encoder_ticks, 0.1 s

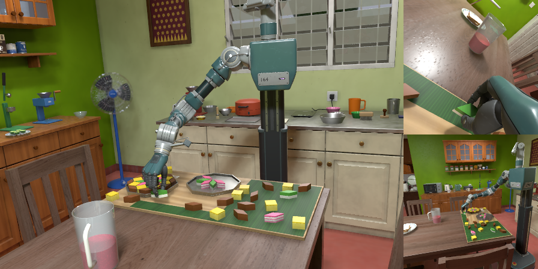R joints 14 45 -19 85 30 -54 29, 563 -378 824, 0 0 -100, 97 -24 0, 11, tips 15 29 124, 15 65 126, 6 43 72, -10 40 64, -21 39 58. Torso joints 780. Base. Camera 1658 109 1302, -94 -27 -22, -26 96 -6
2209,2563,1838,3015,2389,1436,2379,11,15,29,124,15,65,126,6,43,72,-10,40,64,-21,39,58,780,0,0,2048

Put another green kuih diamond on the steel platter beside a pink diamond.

2150,2625,1835,3089,2484,1477,2291,0,15,32,124,15,62,125,6,43,71,-10,40,64,-21,39,57,780,0,0,2048
